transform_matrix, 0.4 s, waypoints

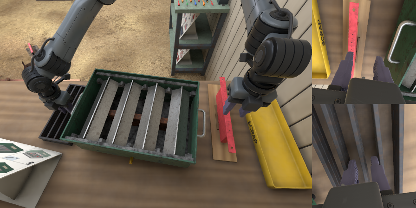R 262 -398 37, 0 0 -100, -9 -100 0, 26. L 308 235 218, 0 0 -100, -8 -100 0, 38. Base. Camera 558 24 640, -51 -6 -86, -9 100 -1
right matrix: 0.996 -0.085 0.002 0.262 -0.085 -0.996 -0.001 -0.398 0.002 0.001 -1.000 0.037; gripper: 0.026
left matrix: 0.996 -0.085 -0.003 0.308 -0.085 -0.996 0.001 0.235 -0.003 -0.001 -1.000 0.218; gripper: 0.038
base: 0.000 0.000 0.000

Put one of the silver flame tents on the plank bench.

right matrix: 0.996 -0.085 0.002 0.273 -0.085 -0.996 -0.001 -0.393 0.002 0.001 -1.000 0.195
